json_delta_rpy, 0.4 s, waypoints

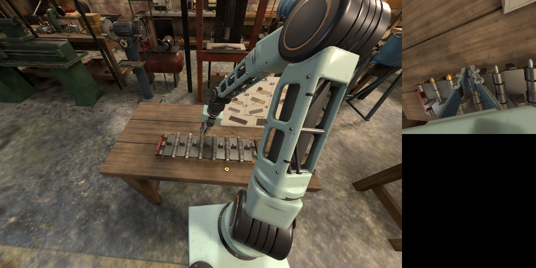R 492 76 62, 17 22 -96, -15 -96 -25, 9. Base. Camera -7 128 641, 64 -5 -77, -8 -100 0

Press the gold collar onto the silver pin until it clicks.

{"arm": {"position": {"x": -5.2, "y": 10.2, "z": -15.3}, "rotation": {"roll": -18.1, "pitch": 3.8, "yaw": -0.7}}}
